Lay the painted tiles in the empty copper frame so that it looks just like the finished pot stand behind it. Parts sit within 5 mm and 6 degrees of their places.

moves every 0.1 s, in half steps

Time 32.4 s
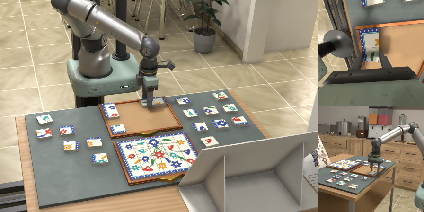C533 R497760664500600500530500405050e417671694

hold
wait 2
R500498500
R500490500
R495482493
R488478483
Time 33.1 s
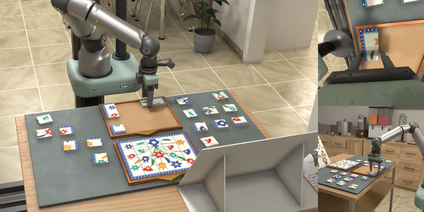C533 R497758663500600500531500405058e417670694

R475480460500502500500
R456488431500504500500e473518490
R441496411500504500500e467528484
R434498403500504500500e470530481
R435498400500506500500e476532479
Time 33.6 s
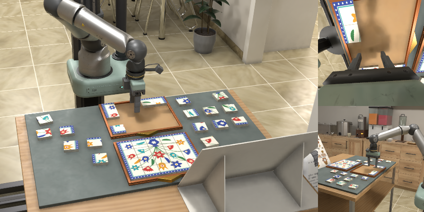C533 R484754644500600500528500404058e410675692

R434502398e481534477
R432502399498504501500e487536475
R432500397498506501500e493538473
R434502398e499542468
R434506398498504501500e507546466
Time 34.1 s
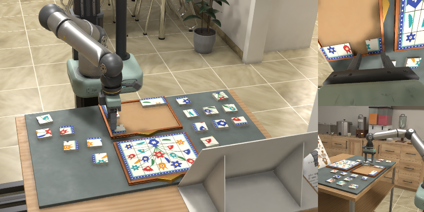C533 R465755616500600501523500403058e407686684

R440508409498506501500e512542468
R452508426e515540469
R469506449498502501500
R484506474
R495502491
